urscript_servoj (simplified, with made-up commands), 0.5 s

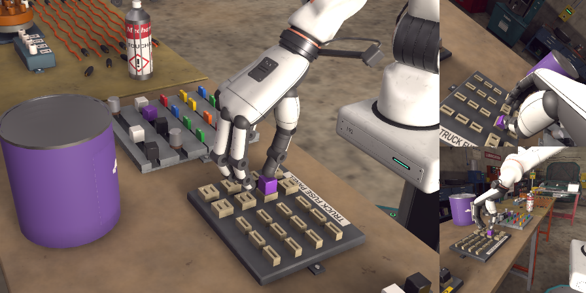R joints -18 1 119 -31 31 28, 588 154 56, -2 1 -100, 100 0 -2, 25, tips 20 44 176, 34 90 178, 9 91 178, -14 57 93, -31 55 85. Torso joints 372. Base. Camera 1001 734 532, -43 -74 -52, -87 50 2
servoj([-0.3158, 0.0257, 2.0762, -0.5366, 0.5428, 0.4801])
rq_move(209)
set_thumb([0.020, 0.044, 0.176])
set_index([0.034, 0.090, 0.178])
set_middle([0.009, 0.091, 0.178])
set_ring([-0.014, 0.057, 0.093])
set_little([-0.031, 0.055, 0.085])
set_torso([0.372])
set_base([0.000, 0.000, 0.0000])

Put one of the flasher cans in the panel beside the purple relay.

servoj([-0.2171, -0.0377, 2.0927, -0.4646, 0.5215, 0.3358])
rq_move(198)
set_thumb([0.022, 0.041, 0.177])
set_index([0.034, 0.092, 0.178])
set_middle([0.009, 0.093, 0.178])
set_ring([-0.014, 0.057, 0.094])
set_little([-0.030, 0.055, 0.085])
